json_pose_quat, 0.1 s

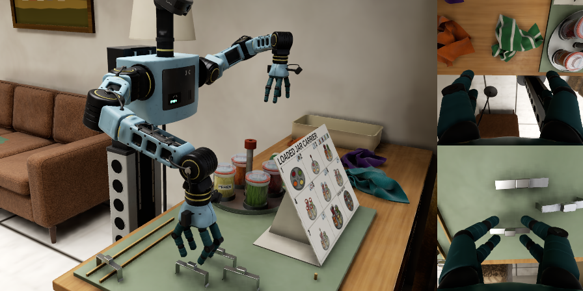R 519 -475 78, 0 0 -100, 100 -4 0, 34, tips 19 -25 131, 19 25 131, -19 24 131, -19 -25 131. L 363 324 310, 0 0 -100, 0 -100 0, 112, tips 19 66 131, 19 -66 131, -19 -66 131, -19 66 131. Base. Camera 973 -1160 611, -48 82 -31, 86 52 3
{"right": {"position": [0.519, -0.475, 0.078], "rotation": [0.001, -0.722, -0.692, 0.000], "gripper": 0.034, "thumb": [0.019, -0.025, 0.131], "index": [0.019, 0.025, 0.131], "middle": [-0.019, 0.024, 0.131], "ring": [-0.019, -0.025, 0.131]}, "left": {"position": [0.363, 0.324, 0.310], "rotation": [0.000, 1.000, 0.000, -0.001], "gripper": 0.112, "thumb": [0.019, 0.066, 0.131], "index": [0.019, -0.066, 0.131], "middle": [-0.019, -0.066, 0.131], "ring": [-0.019, 0.066, 0.131]}, "base": [0.000, 0.000, 0.000]}

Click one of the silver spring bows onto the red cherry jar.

{"right": {"position": [0.520, -0.475, 0.062], "rotation": [0.000, -0.722, -0.692, -0.001], "thumb": [0.019, -0.025, 0.132], "middle": [-0.019, 0.025, 0.131]}}
